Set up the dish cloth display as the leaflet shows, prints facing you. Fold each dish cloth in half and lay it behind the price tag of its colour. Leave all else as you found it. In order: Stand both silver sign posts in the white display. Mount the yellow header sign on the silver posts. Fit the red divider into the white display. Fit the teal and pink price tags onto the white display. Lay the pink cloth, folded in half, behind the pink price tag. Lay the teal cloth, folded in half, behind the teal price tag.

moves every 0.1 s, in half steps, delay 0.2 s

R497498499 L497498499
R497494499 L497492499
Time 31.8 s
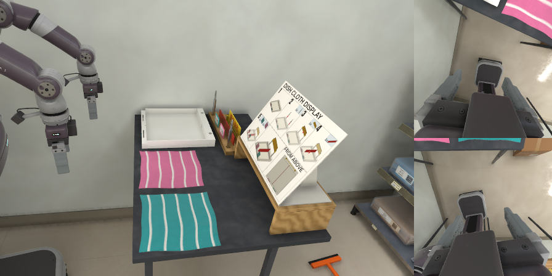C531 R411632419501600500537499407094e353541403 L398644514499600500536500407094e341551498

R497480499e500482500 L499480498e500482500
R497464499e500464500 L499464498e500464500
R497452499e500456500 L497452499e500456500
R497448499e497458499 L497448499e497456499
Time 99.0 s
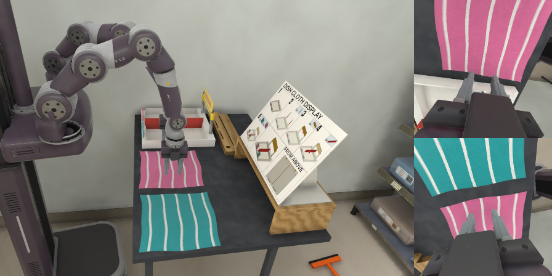C531 R486679472499600500401499483040e461557465 L475679521499600500401499484040e432568527

R497528499 L498530501
R498516501 L498516501
hold
hold
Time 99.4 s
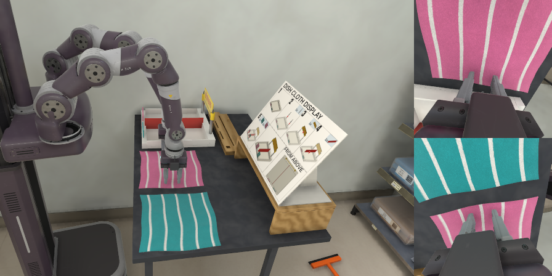C531 R486688472499600500402499483040e465565466 L475689521500600500402500483040e435575527

hold
hold
hold
R498500501 L497502499
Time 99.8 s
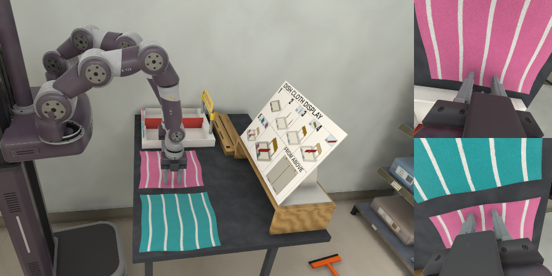C531 R486689472499600500402499483040e466566466 L475690521500600500402500483040e435575527

R497504502 L496504500
R496504500 L497506502
R497504499 L498506501
R500504500 L500506500
R498504501 L498504501
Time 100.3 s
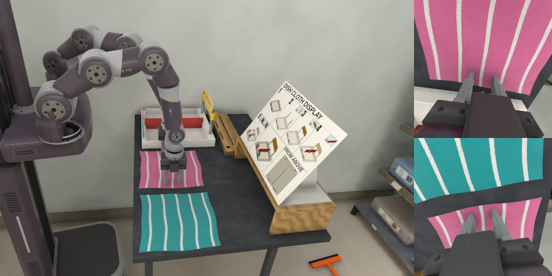C531 R485690472499600500402499483040e466566467 L475691521500600500402500483040e435576526

L498506501
hold
hold
R498504501500500500496 L498506501500500500496
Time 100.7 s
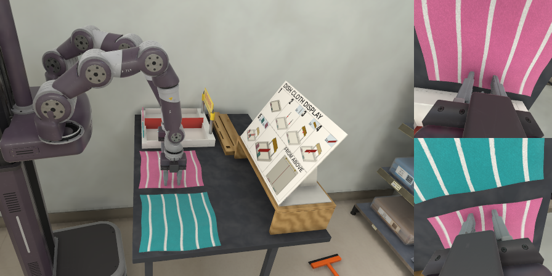C531 R485690472500600500402500483040e466567467 L475691521500600500402500483040e435577526

hold
R498506504499500503496 L498506504500500500496
hold
R497504502500500500496 L497506502500500500496
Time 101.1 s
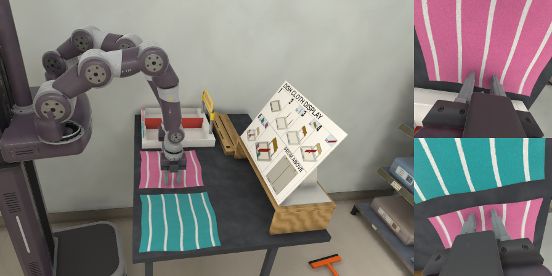C531 R486690472500600500401500483036e466567467 L475692521499600500402500483037e436577526

hold
R494504501501498502496 L497506502499500498496
hold
R496504500501500502496 L497506502500500500496
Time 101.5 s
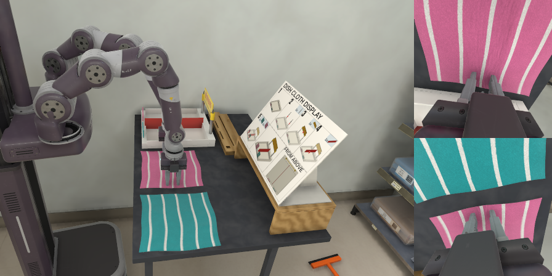C531 R486690472500600500401500483027e466567467 L475692521500600500402500483028e435577527

hold
R497504502499500503496 L497506502500502500496
hold
R496504500500500500496 L497506502500500500496
